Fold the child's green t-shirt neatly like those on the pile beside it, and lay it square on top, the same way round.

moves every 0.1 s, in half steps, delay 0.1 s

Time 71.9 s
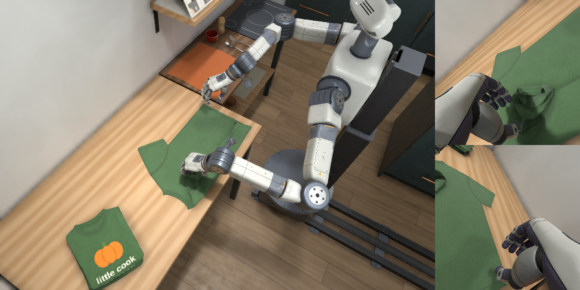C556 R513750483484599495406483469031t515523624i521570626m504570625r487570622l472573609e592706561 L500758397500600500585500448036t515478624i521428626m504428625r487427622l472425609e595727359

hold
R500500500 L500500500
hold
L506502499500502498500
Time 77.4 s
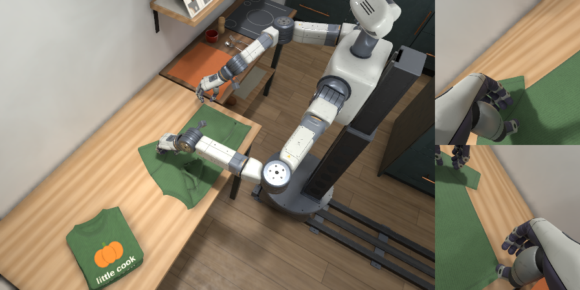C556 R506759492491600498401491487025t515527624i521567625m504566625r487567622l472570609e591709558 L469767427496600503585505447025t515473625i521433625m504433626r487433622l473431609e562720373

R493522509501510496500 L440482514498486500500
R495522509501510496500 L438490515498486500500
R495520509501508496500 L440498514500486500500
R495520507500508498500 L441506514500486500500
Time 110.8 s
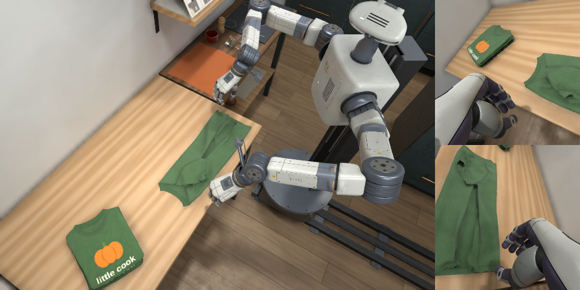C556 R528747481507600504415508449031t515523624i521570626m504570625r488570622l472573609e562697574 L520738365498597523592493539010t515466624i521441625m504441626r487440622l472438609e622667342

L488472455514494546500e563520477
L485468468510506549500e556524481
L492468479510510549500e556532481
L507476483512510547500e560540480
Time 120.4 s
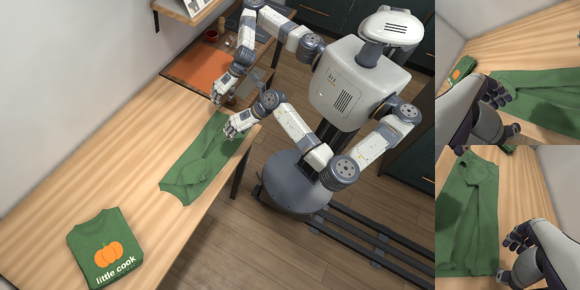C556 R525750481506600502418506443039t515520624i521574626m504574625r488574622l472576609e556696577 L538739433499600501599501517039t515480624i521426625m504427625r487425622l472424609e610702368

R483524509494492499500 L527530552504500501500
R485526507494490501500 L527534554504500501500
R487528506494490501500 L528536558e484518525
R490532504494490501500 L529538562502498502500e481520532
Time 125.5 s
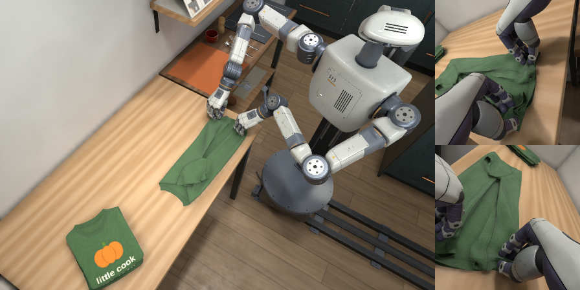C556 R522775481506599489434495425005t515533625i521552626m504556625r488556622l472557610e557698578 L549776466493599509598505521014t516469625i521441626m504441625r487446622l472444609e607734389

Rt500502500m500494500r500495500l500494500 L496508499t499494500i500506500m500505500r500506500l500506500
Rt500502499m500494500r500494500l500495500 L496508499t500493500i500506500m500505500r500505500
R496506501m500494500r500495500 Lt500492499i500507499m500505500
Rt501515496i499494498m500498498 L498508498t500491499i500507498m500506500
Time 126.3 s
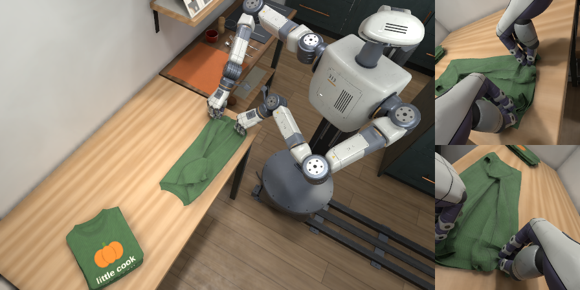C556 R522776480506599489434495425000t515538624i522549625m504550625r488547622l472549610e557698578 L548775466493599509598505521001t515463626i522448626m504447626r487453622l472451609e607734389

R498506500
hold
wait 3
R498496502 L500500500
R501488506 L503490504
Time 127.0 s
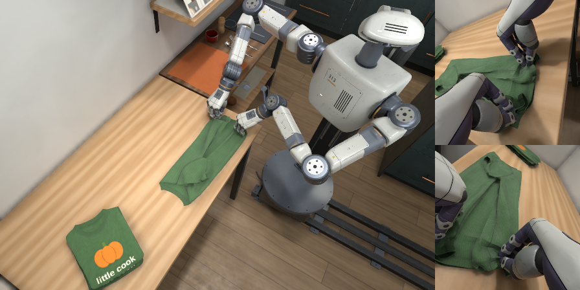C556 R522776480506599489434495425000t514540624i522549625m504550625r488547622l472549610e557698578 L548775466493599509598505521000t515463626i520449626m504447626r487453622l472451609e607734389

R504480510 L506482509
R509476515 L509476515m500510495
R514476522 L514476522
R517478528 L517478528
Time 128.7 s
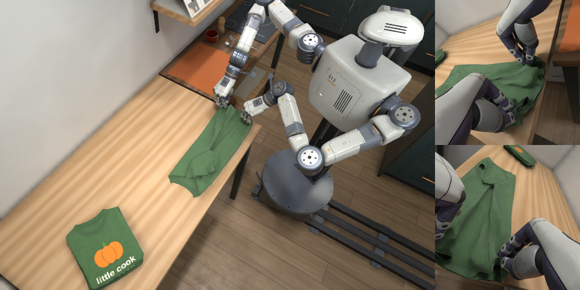C556 R528767492506599489434496425000t514540624i522549625m504550625r488547622l472549610e572692587 L555767477494599509598504521000t514463626i520449626m503448626r487453622l472451609e603732397

R494458489 L494456489
R491454485 L491452485502500498500e489462484
R489452482502500500500 L489448482502502498500e486442474
R486450478 L486448478e485432472
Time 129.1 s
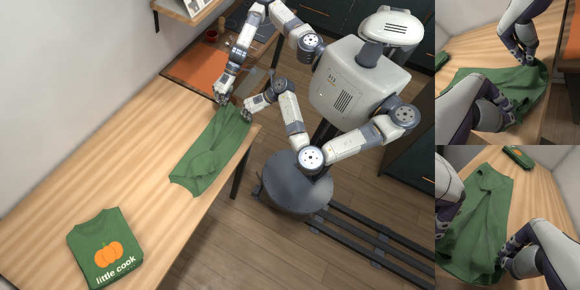C556 R527758489507599490434497425000t514540624i522549625m504550625r488547622l472549610e570693586 L553758474494599510598503521000t514463626i520449626m503448626r487453622l472451609e601725394

R483450472504500497500 L483450472504500497500e490426465
R480450467 L480448467e494416463
R477452461504500497500 L477450459504500497500e500414462
R474454456 L474452456e507410456
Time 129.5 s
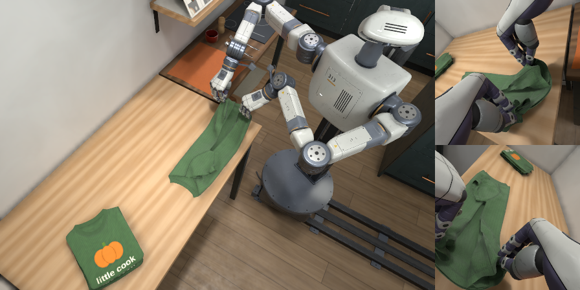C556 R524749484508599492434499425000t514540624i522549625m504550625r488547622l472549610e566694584 L550749469496599512598502520000t514463626i520449626m503448626r487453622l472451609e599713388

R471456448504500499500 L469452448504500499500t504465484e513420457
R466460445e463512470 L466454443504500499500e519432458
R463460439504500497500e435504440 L463458437504500497500e526442459
R461464434 L460462432504500497500e526460459
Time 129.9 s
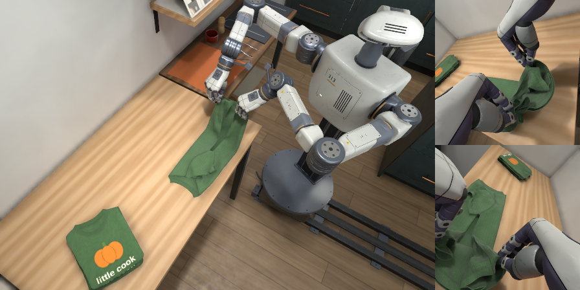C556 R518740474509599493434501425000t514541624i522549625m504550625r488547622l472549610e554696575 L544739459496599514598501520000t514463626i520449626m503448626r487453622l472451609e602696380

R460472430504500499500 L458470430504500497500
R460480428504500499500 L455474424504500497500
R458486428504500497500 L455484424504500499500
R455492426504500497500 L455490422504498499500
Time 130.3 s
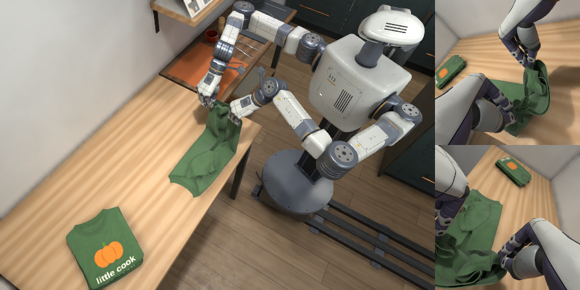C556 R509734459511599497434505425000t514541624i522549625m504550625r488547622l472549610e538696556 L534732443499599517598498520000t514463626i520449626m503448625r487453622l472451609e608692370

R457500426 L455500422
R457506426502500500500 L455506424504500497500e515506481
R458512430504502499500 L455514426
R461518434 L458518430504500499500
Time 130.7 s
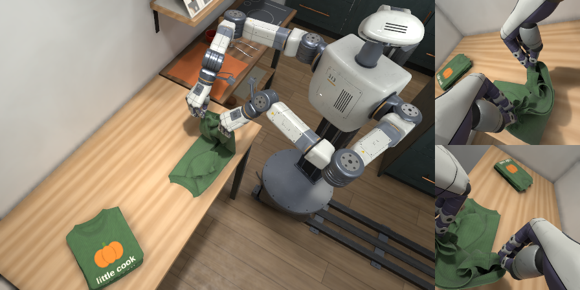C556 R501734445513599498435507425000t514541624i522549625m504550625r488547622l472549610e532697544 L526732429500598519598496520000t514463626i520449626m503448625r487453622l472451609e610693367

R463524437502500500500 L461526434504500499500
R466528443502500500500 L463530437
R469528446504500499500 L466532445502500498500
R472530452 L469530448
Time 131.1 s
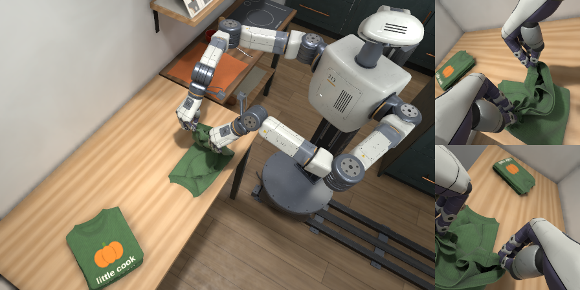C556 R492739431514599501434510425000t514541624i522549625m504550625r488547622l472549610e526699526 L517737414501598521598495520000t514463626i520449626m503448625r487453622l472451609e611698365

R474532456502500500500 L474532456502500500500
R478532463 L477532461502500500500
R482530466502500500500 L480534465502500500500e497514505
R483532472 L481534469502498500500e495514507
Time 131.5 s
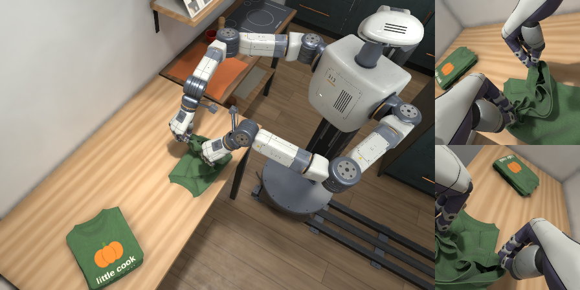C556 R487745423515599503435512425000t514541624i522549625m504551625r488547622l472549610e525701518 L512743406502597523598493520000t514463626i520449626m503448625r487453622l472451609e611702366

R486532476502500498500 L486532474502498500500e499514504
R489528482 L489530482502500500500
R494516489 L492518489
L497506496
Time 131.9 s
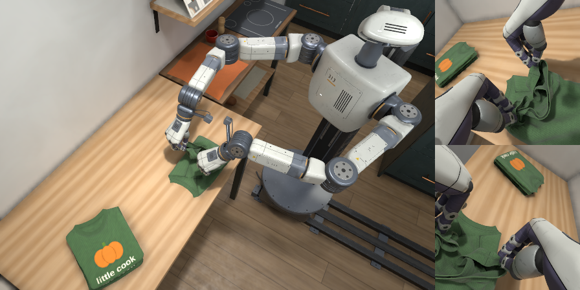C556 R484751418516599504435514425000t514541624i522549625m504551625r488547622l472549610e525703510 L508750400503597525598492520000t514463626i520449626m503448625r487453622l472451609e610705368

hold
hold
hold
hold
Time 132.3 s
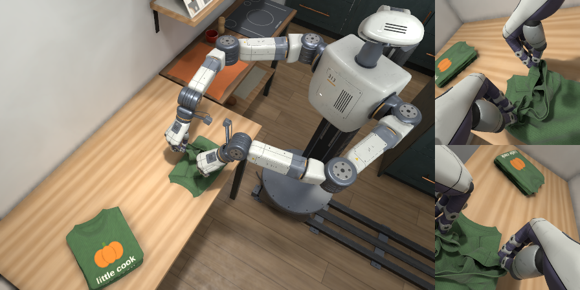C556 R484752418516599504435513425000t514541624i522549625m504551625r488547622l472549610e525703510 L508750400503597524598492520000t514463626i520449626m503448625r487453622l472451609e610705367

hold
hold
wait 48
R497506494502500500500 L499506494502500498500
R492512489 L496512487504500497500
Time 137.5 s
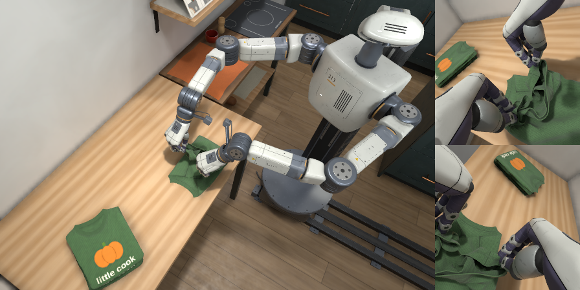C556 R484752417516599504435514425000t514541624i522549625m504551625r488547622l472549610e525703509 L508751400503597525598492520000t514463626i520449626m503448625r487453622l472451609e610705368

R491518483504500497500 L495520483506500497500
R489522484504500497500 L495522481506500497500
R489524482506500499500 L494526479506500497500
R487526482506500499500 L494526477506500497500
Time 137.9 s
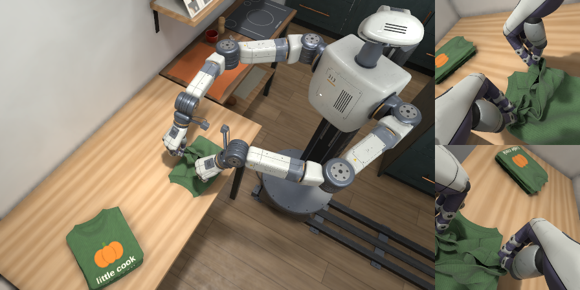C556 R482756414517598507435517426000t514541624i522549625m504551625r488547622l472549610e526705503 L507755396505596528597489520000t514463626i520449626m503448625r487453622l472451609e610708369

R489530482504502497500 L494532477507500495500
R489532484504502497500 L494534479507498495500
R489532486506500497500 L495534483508498497500
R492532487 L498534486506500497500
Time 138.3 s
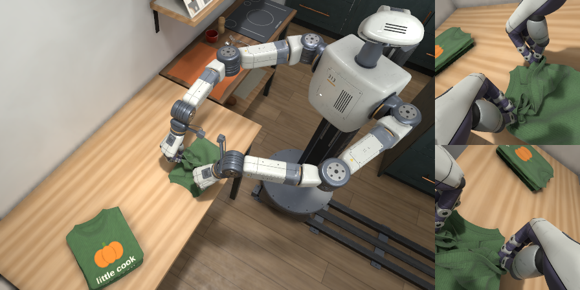C556 R480762411519598510435520427000t514541623i522549625m504551625r488547622l472549610e527706497 L506761392508594533597485520000t514463626i520449626m503448625r487453622l472451609e608711371

R496532490504500499500 L500532486506500497500
R497530492504500499500 L500530490506500497500
R495526495504500499500 L501526492504500497500
R497520494504500499500 L499522492504500497500
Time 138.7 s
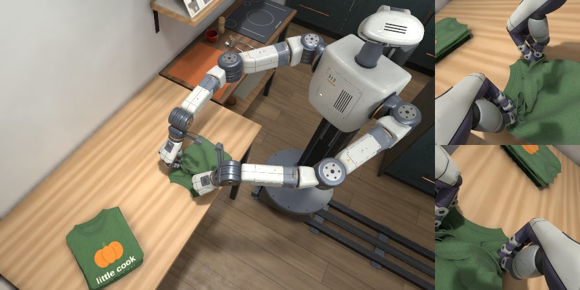C556 R478769409520597513435523427000t514541623i522549625m504551625r488547622l472549610e529709490 L506768390510592537597482519000t514463626i520449626m503448625r487453622l472451609e607715374

R498512498
R500504500 L500504500
hold
hold
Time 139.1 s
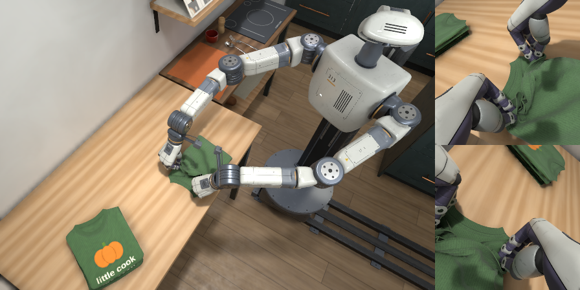C556 R478770409521597514435524428000t514541623i522550625m504551625r488547622l472549610e529710488 L506769389511592538596481518000t514463626i520449626m503448625r487453622l472451609e607716375

hold
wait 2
R500500500500500498500
hold
hold
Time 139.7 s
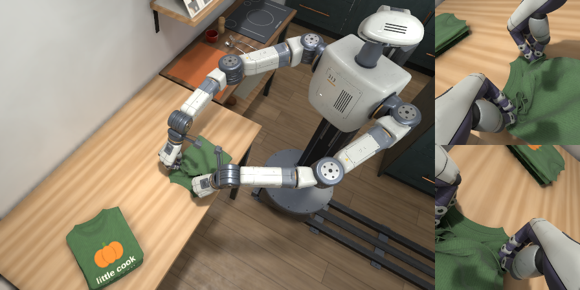C556 R478770409521597514436525428000t514541623i522550625m504551625r488547622l472549610e529710488 L506769389511592538596481518000t514463626i520449626m503448625r487453622l472451609e607716375

hold
hold
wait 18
R500500498497500505500t504527487i497482492 L498500498494498503500
R497498496491502508500t503517493i498491496m500499498r499505500l499505500 L496500499487496506500t503476490i500508497m501502498r500495500l499495501
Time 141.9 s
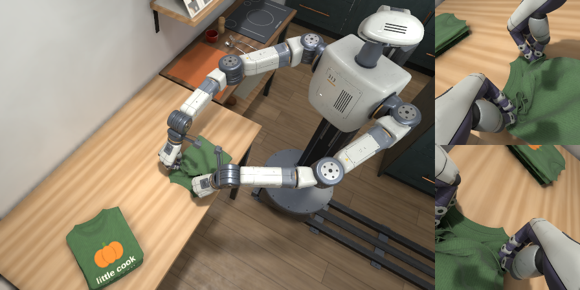C556 R478770409520597513435523427000t514541623i522550625m504551625r488547622l472549610e529710489 L506770389510592537596482519000t514463626i520449626m503448625r487453622l472451609e607716375

R497498496487502508500t502498499i499509501m500510500r499512500l499514501 L494498499481496509500t501497497i501494501m501491500r500488500l499488501
R497498496486502511500t501484501i500518500m500519501r499520500l500519500 L492498499479496510500t500513499i501483500m501483501r500480500l500481500e506486487
R499498494484502513500t502481501i499518500m500516500r500515500l500515500 L492498499477496510500t501515499i501482500m501487499r500485500l500483499
R497498494482502513500i500515499m500510500r501508499l501506499 L490498500476494512500t500515500i500485499m500490500r501492499l501490499
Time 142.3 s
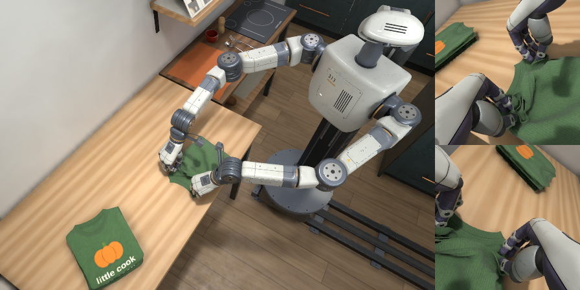C556 R477770407513599503433511427021t515529624i521564626m504567625r487565622l471567610e528711495 L504769388503597523597491524021t515471624i521436626m504434626r487435622l471433610e608713372

R497500494482502513500t500494500i500506500r501505500l501506499 L490498500476494512500t500506500i500493499r500495500l501495499
R499500494484502511500i500501500 L492498499478494512500t500501500i500498499r500496500
R499500494486502511500 L492498499479496510500
R497500494489502508500 L494500499483496507500
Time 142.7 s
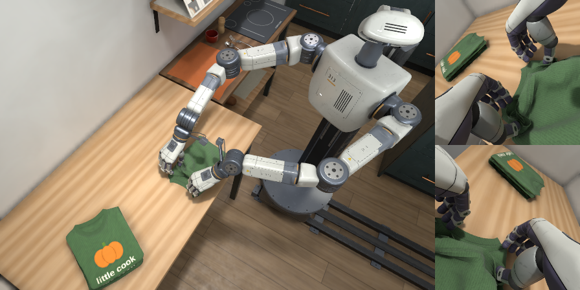C556 R477770406505600493432498427032t515523624i521570626m504570625r488570622l472572609e527713500 L502769388495599509596503528032t515477624i521430625m504430625r487430622l472428609e609712371

R494500491493500505500 L489502496491498506500
R493502483496500503500 L486504490497498505500
R490502475496500503500 L481504483499496504500
R487504472496500503500 L479504481499496504500
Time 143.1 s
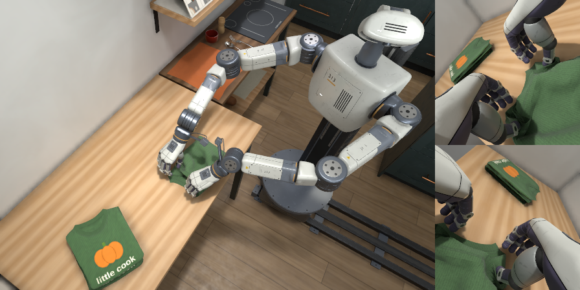C556 R475770402501599488432492427032t515523624i521570626m504570625r488570622l472573609e528714500 L499770386490600502595508530032t515477624i521430625m504430625r487429622l472428609e607712373

R483504472496500503500 L477504482499496504500
R485502468496500503500 L476504480499494504500
R485502468497500505500 L476504480499494504500
R485502470 L478504479497496505500
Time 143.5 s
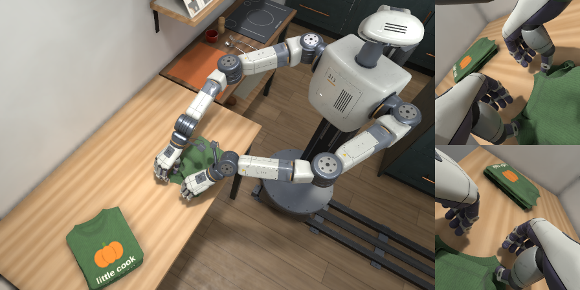C556 R472770396499599485432489428032t515523624i521570626m504570625r488570622l472573609e529715492 L494770382487599501594511533032t515477624i521430625m504430625r487429622l472428609e605713378

R488504476496500503500 L483504483499496504500
R491500481 L487500484
R493484493500502502500 L492488491498502500500
R492462503502502502500 L497474496498506498500
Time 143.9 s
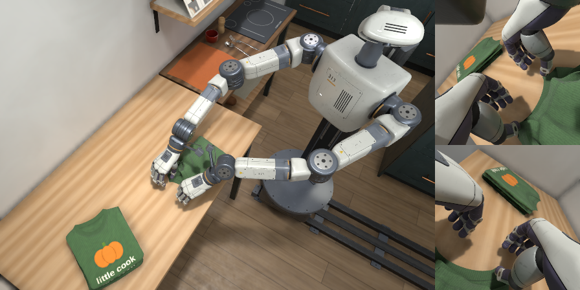C556 R469770392498599484432487428032t515523624i521570626m504570625r488570622l472573609e531715487 L491770378486599500593513534032t515477624i521430625m504430625r487429622l472428609e603713381

R494446511506502499500 L504460499499508496500
R497438519506502499500 L508452501499510494500
R500438526508502499500 L511448504499512494500e509464478
R502440538508502499500 L516448510499514492500e509468478
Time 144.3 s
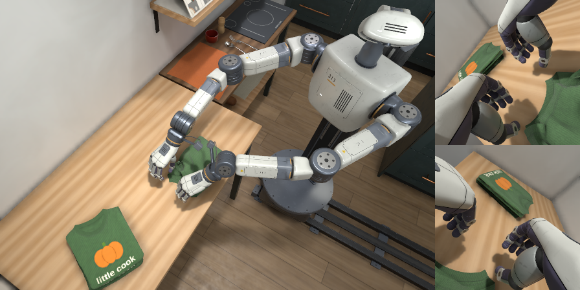C556 R469758396498599488431490429032t515523624i521570626m504570625r488570622l472573609e529708490 L492761379489599500596510527032t515477624i521430625m504430625r487429622l472428609e603708378

R506442550508502499500 L523448514499514492500e510472474
R512446561508504499500 L528450522501516492500e513474471
R517454566508504497500 L531454525501514492500e519470470
R520460570508502497500 L533458527499514492500e514476475
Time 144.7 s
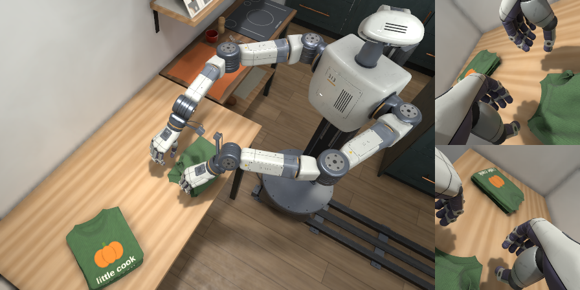C556 R471748406498600493429494430032t515523624i521570626m504570625r488570622l472573609e526703499 L497752382494600501598506518032t515477624i521430625m504430625r487429622l472428609e605704374

R522466569508502497500 L533462527499514494500e514480475
R521470565508502497500 L531466527499512494500
R518480558 L528474524501510494500
R514482546506500499500 L521478519501508496500
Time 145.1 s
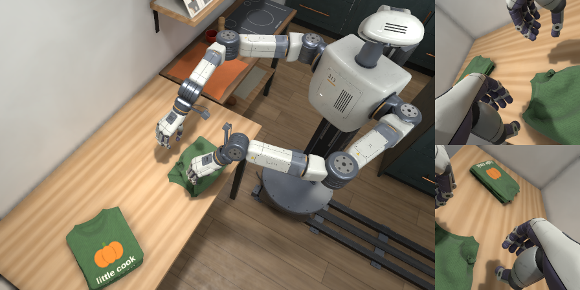C556 R475741422500600498428499431032t515523624i521570626m504570625r488570622l472573609e525699516 L505744388499600500600501509032t515477624i521430625m504430625r487429622l472428609e609699368

R509492527 L512488512
L505496505500502498500
hold
hold
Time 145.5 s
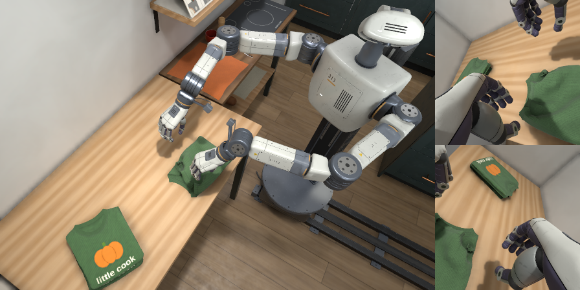C556 R477739425500600500428500431032t515523624i521570626m504570625r488570622l472573609e525698519 L507742390500600500600500506032t515477624i521430625m504430625r487429622l472428609e610698367

hold
R514504514500500498500
R529510528501500496500
R541516540501498496500
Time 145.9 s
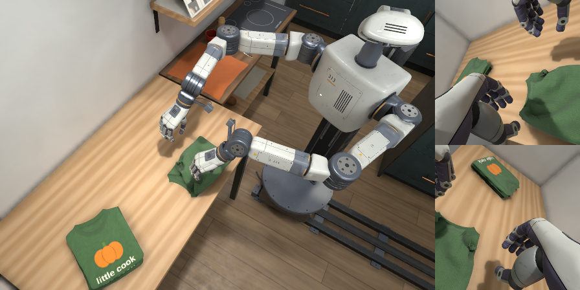C556 R478740427501600500428501431032t515523624i521570626m504570625r488570622l472573609e525698520 L506742389500600500600500506032t515477624i521430625m504430625r487429622l472428609e610698367

R546520545503496495500
R553526548503496493500
R557532547503496493500
R558540545503496493500
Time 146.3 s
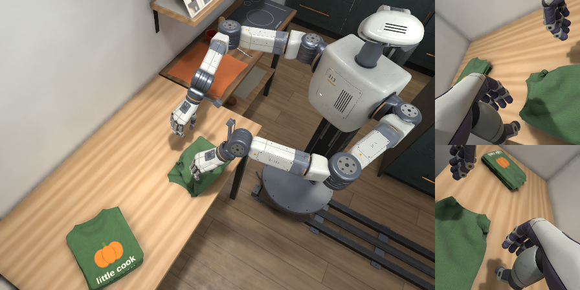C556 R490746437505600502430505429032t515523624i521570626m504570625r488570622l472573609e528700533 L506742389500600500600500506032t515477624i521430625m504430625r487429622l472428609e610698367

R558546541503496493500
R554554532505496491500
R548556522505496493500e508506521
R541558513503496493500e507512515
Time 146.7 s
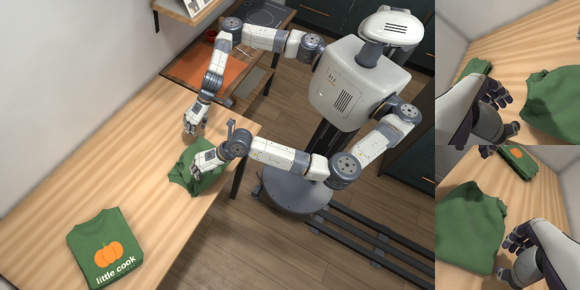C556 R502756444510599505432510427032t515523624i521570626m504570625r488570622l472573609e531702541 L506742390500600500600500506032t515477624i521430625m504430625r487429622l472428609e610698367

R536556508501496494500e506518509
R531554505501498494500e503514504
R525546504503498495500e500510498 L500502500
R514524500e500508498
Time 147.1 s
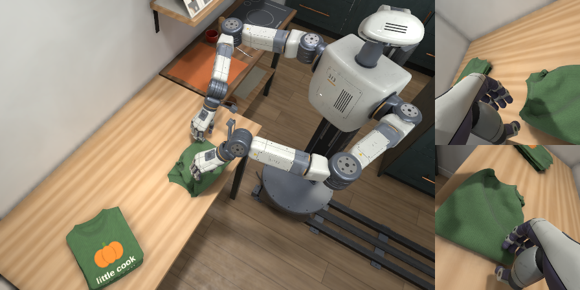C556 R508767445513599507434514426032t515523624i521570626m504570625r488570622l472573609e531705542 L506742390500600500600500506032t515477624i521430625m504430625r487429622l472428609e610698367

R504508499
R500500500
hold
R500500500
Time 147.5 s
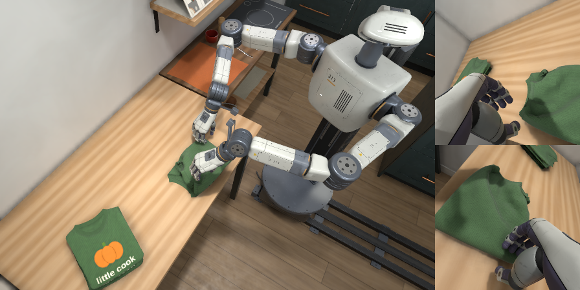C556 R509768445514599507435514426032t515523624i521570626m504570625r488570622l472573609e531706542 L506742389500600500600500506032t515477624i521430625m504430625r487429622l472428609e610698367

hold
R500508500
R502516500
R502522500
R502522500
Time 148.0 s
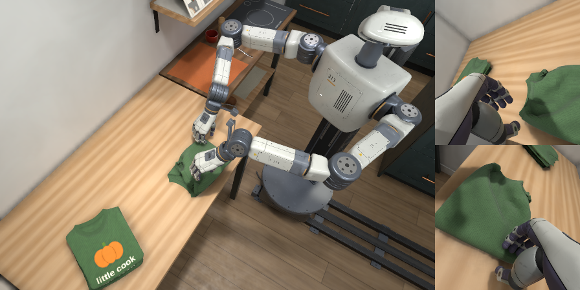C556 R509771445514599507435514426032t515523624i521570626m504570625r488570622l472573609e531707542 L506742389500600500600500506032t515477624i521430625m504430625r487429622l472428609e610698367

R502518500
R500512500
R500510502
R500508502
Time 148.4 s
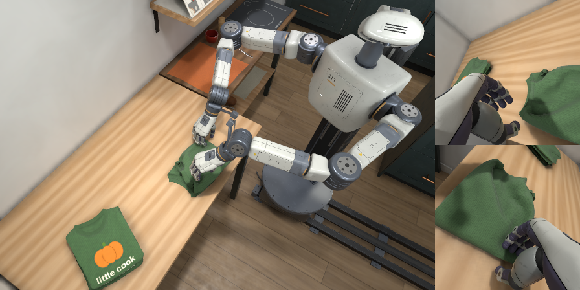C556 R509773445513599507435514426032t515523624i521570626m504570625r488570622l472573609e531708541 L506742389500600500600500506032t515477624i521430625m504430625r487429622l472428609e610698367

R502506502r500501500
R500506502m499500501
R500506502
R500508502
hold
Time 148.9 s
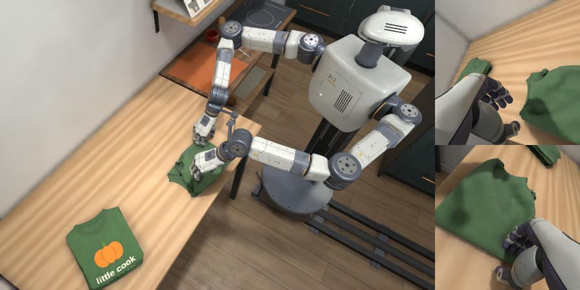C556 R510774445513599507435514426031t515523624i521570625m504570625r488571622l472573609e531708541 L507742389500600500600500506032t515477624i521430625m504430625r487429622l472428609e610698367

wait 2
Rm500501500
hold
Ri501501499
hold
Ri501501500
R498494502500502500500m500501501
R499480504500504502500i500500501
R499466508498504502500
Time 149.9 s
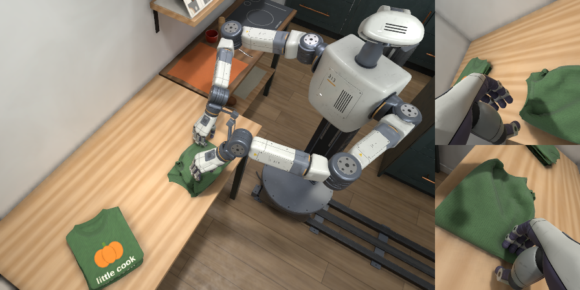C556 R509772446513599506433513427032t515523624i522571625m504571626r488571622l472573609e532708542 L506742389500600500600500506032t515477624i521430625m504430625r487429622l472428609e610698367

R498452512499506504500
R497442519499508504500
R498440523497508507500m500499499
R497442533497508507500
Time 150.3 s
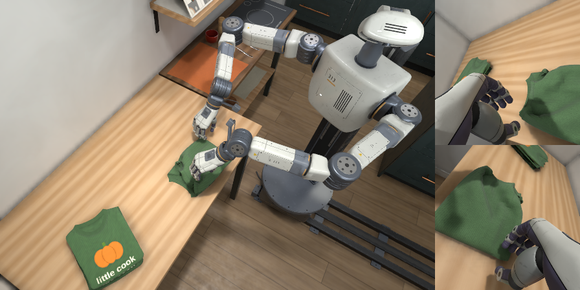C556 R509763448510599505430511429032t515523624i521570625m504571626r488571622l472573609e533705545 L506742389500600500600500506032t515477624i521430625m504430625r487429622l472428609e610698367

R495444543497508507500
R496448551497508507500
R497452555499508506500
R497458555499508504500
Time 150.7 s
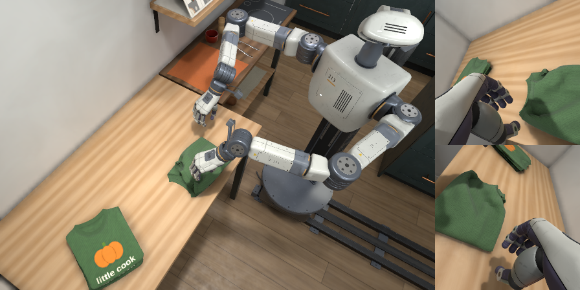C556 R508752457505600502426505433032t515523624i521570625m504570625r488571622l472573609e537701554 L506742389500600500600500506032t515477624i521430625m504430625r487429622l472428609e610698367

R497462555499506504500
R496468551499506504500
R497474543499506504500
R499482531
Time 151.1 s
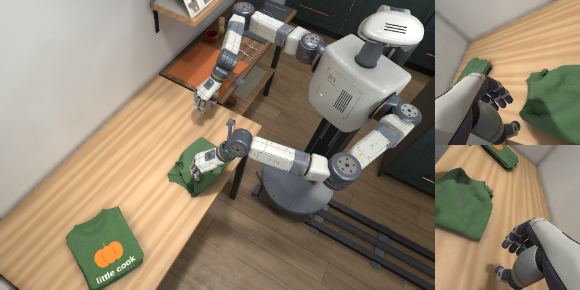C556 R508744469501600500422501437032t515523624i521570625m504570625r488571622l472573609e545698566 L506742390500600500600500506032t515477624i521430625m504430625r487429622l472428609e610698367

hold
hold
hold
hold
